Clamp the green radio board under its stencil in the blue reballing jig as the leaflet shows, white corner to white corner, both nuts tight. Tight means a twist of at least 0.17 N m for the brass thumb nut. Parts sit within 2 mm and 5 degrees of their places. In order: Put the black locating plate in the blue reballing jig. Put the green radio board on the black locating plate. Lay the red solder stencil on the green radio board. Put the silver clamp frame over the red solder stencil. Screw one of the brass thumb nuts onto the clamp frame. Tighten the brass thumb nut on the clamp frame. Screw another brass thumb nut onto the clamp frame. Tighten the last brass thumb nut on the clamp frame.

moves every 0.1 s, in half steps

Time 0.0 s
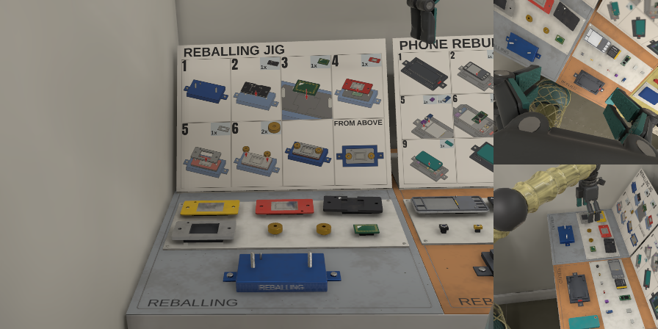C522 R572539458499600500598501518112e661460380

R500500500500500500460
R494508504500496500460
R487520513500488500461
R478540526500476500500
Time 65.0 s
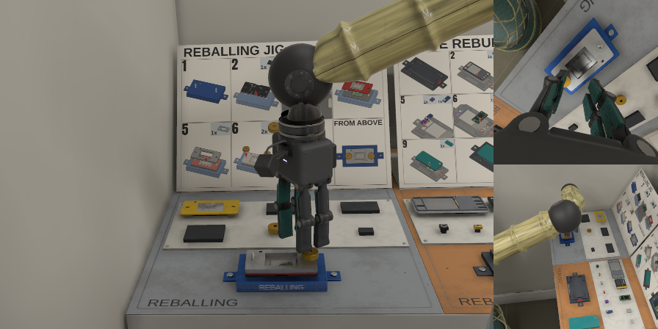C522 R515606450500600499456500590040e623501425

R472510582502514500500e463528515
R468512588500516500500e457532517
R470512584502516500500e455530515
R471512576502514500500e459530513
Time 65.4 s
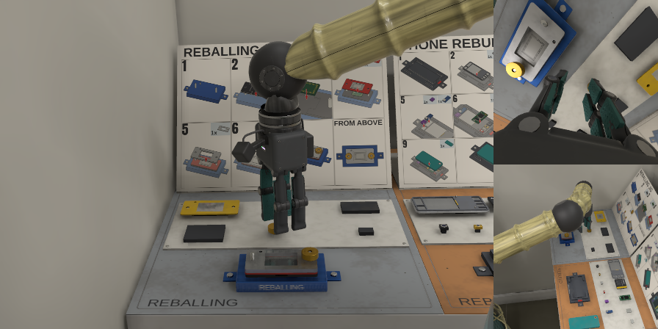C522 R509609467500600499466501594040e614507429

R480510556502510500500
R487504537502506502500
R493502517
hold
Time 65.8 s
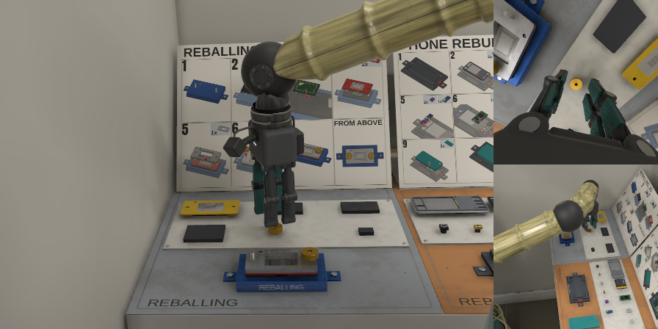C522 R506610476500600500471500596040e609511430

R500500500502500500500
hold
hold
R500504500
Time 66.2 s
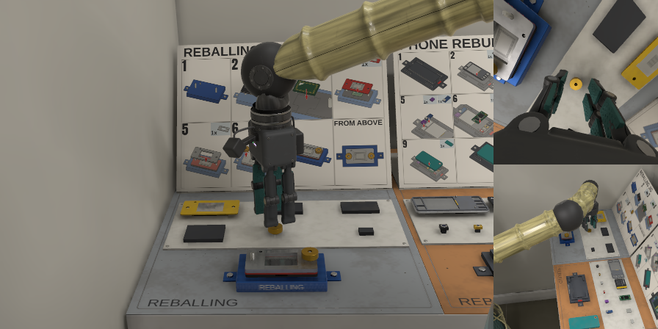C522 R506610476500600500471500596040e609511430

R502512500500500500494
R502520500
R500524500
R500522500
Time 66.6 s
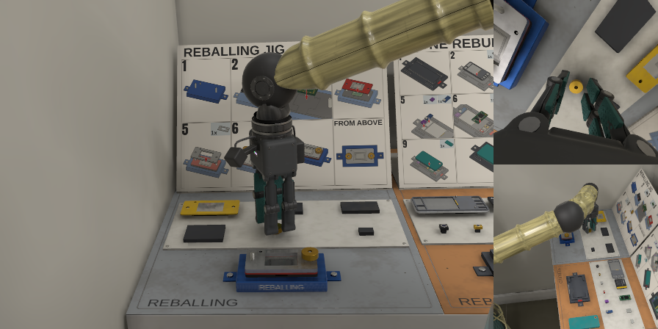C522 R506615476500600500470500596034e608513431

R500514500
R500506500
R500502500
R500500500500500500484
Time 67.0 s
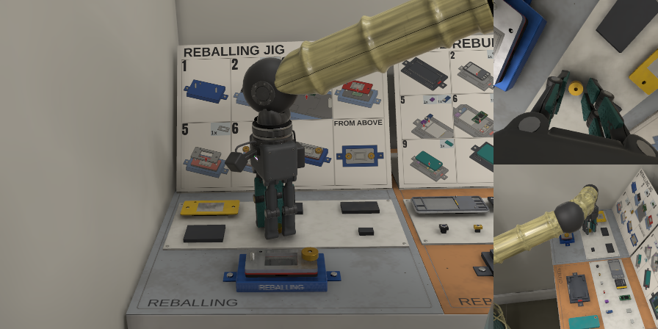C522 R506616476500600500471500596033e608514431

hold
hold
hold
hold
R500500498500500500494
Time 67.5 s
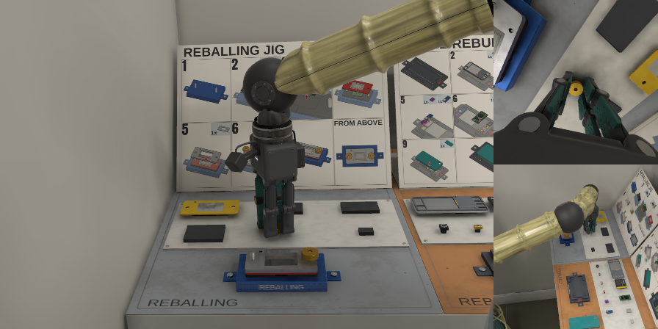C522 R506616476500600500471500596022e608514431

hold
hold
hold
R500490500
R500478500e504494498
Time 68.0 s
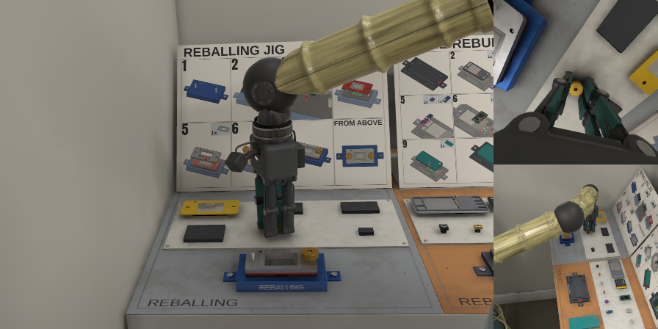C522 R506616476500600500471500596022e608513431

R498460496e510484493
R497450490500502500500e505476492
R492454470500504500500e501468488
R484470447500506500500e497468486
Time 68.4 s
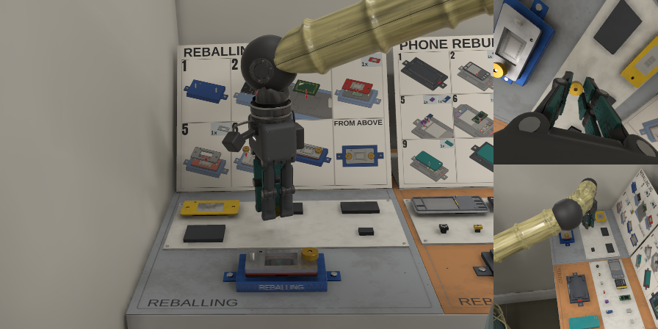C522 R506607474500600500472500596022e610508429

R477486423500510498500e489468485
R472496408500512498500e483468485
R471502404500512500500e481470485
R474504412498512500500e479474485
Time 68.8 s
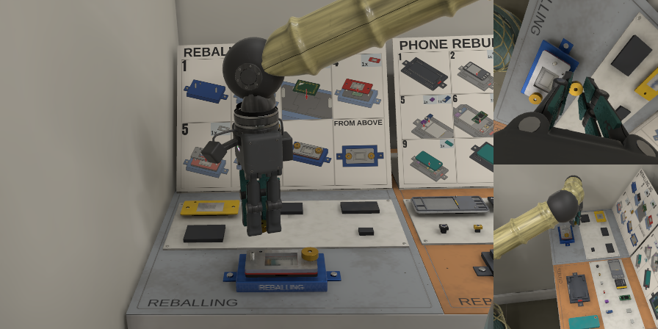C522 R499605454500600501480499598022e606501425

R482502435498510500500e483482489
R487500459
R493500478498502500500
R498500494
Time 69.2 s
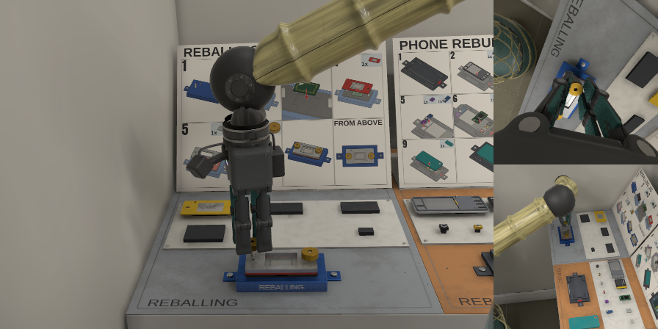C522 R496605444500600501485500599022e603498423

hold
hold
hold
R500502500
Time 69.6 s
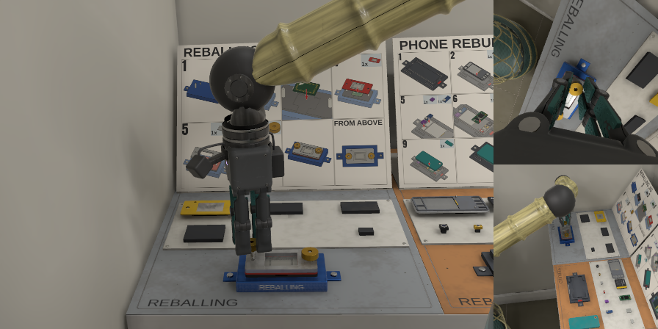C522 R496605444500600500485500599022e603498423

R500506500
R500508500
R500510500
R500510500
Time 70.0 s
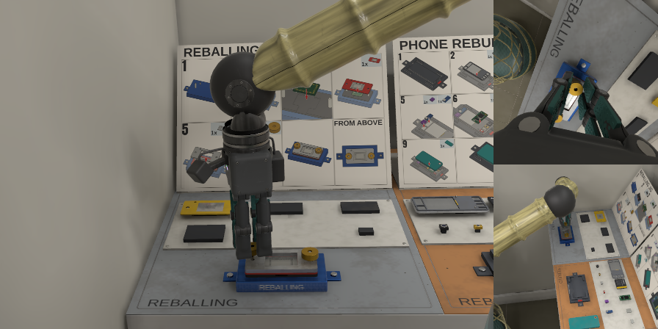C522 R496607444500600500485500599022e603498424

R500510500
R500508500
hold
R500502500
hold
R500502500500502500500
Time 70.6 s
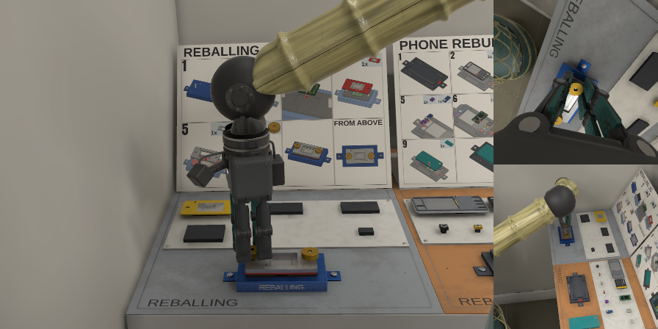C522 R496608444500600500485500599022e603499424

R500502500502534500500e494490494
R500502500502578500500
R500502500500602500500e470458474
R500502500502608500500e470456472
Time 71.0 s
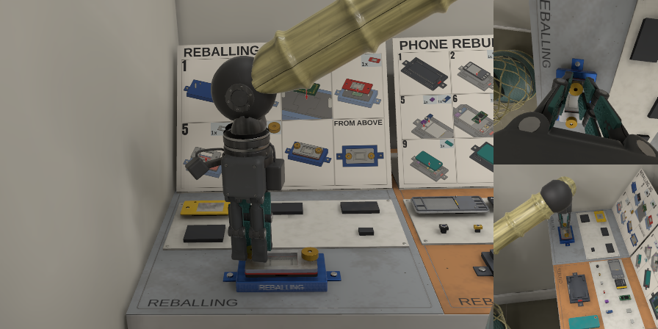C522 R496608444500600500534500594022e599493421

R500502500502608500500
R500502502500608500500
R500502502502576500500e470470472
R500502502502530498510
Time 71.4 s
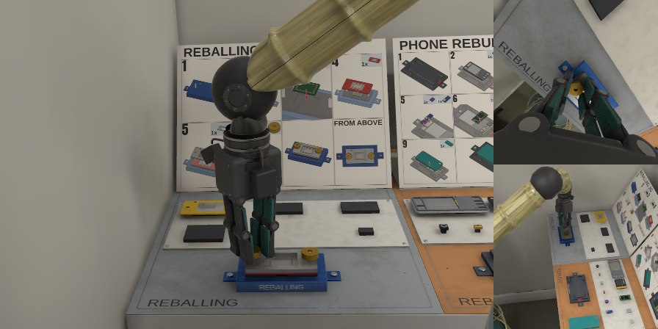C522 R496608444500600500588500547022e592485414

R504502504500506500506
R508502505
R501498518
R488498537
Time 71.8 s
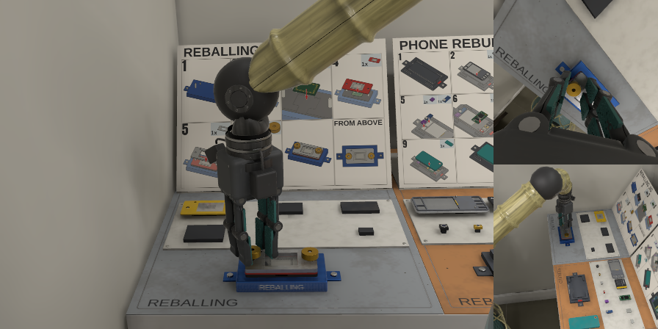C522 R496609445500600500589500545030e592485414

R480498533
R479500509
R493500480
R509500461e505482490
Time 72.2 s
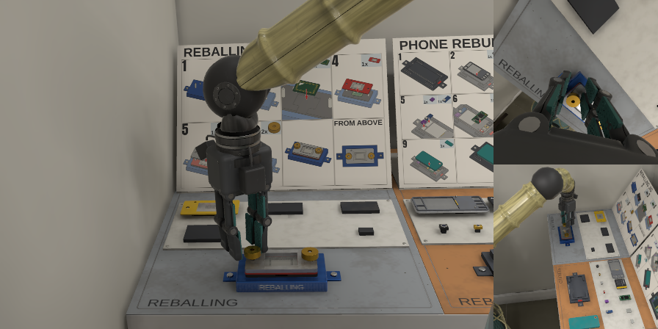C522 R494609448500600500589500545029e589487415

R521498450e515476489
R523498448e515476487
R520498465e515482491
R521498491e520494499
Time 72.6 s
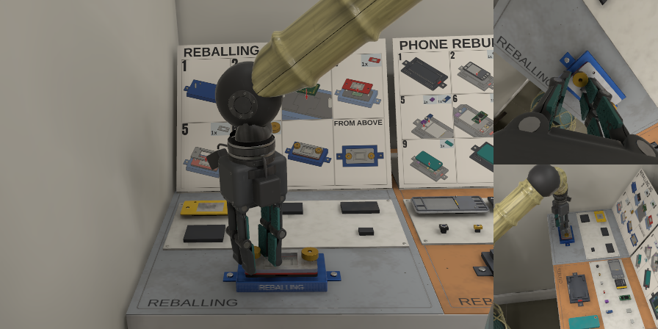C522 R498609439500600501589500545028e592481412

R509498519e513508509
R491500539e497522514
R481500551e487526515
R480500554e481526513
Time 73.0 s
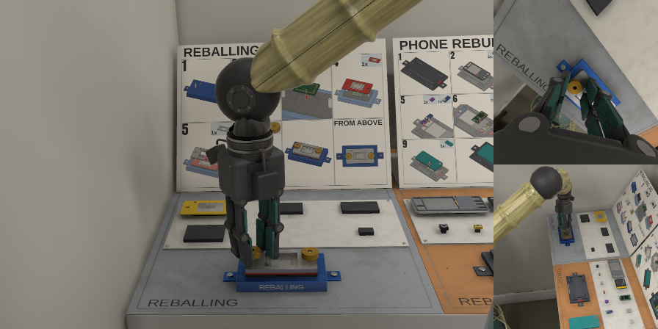C522 R497609445499600499589501546029e593485414

R478500536e481518509
R481500511e480508501
R493500482e487492491
R509500459e501478486
